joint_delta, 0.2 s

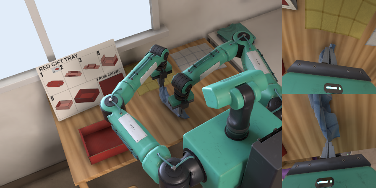R joints 97 23 -90 123 91 -90 107, 426 -26 842, 9 -2 -100, -13 -99 0, 1. L joints 92 7 -86 75 91 -94 61, 634 -52 841, 0 0 -100, -11 -99 0, 2. Torso joints 452. Base. Camera -402 554 2040, 63 -29 -72, -51 -86 -9

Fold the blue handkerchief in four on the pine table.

R482472486479476512505499 L485525494517488512494498 B500500500
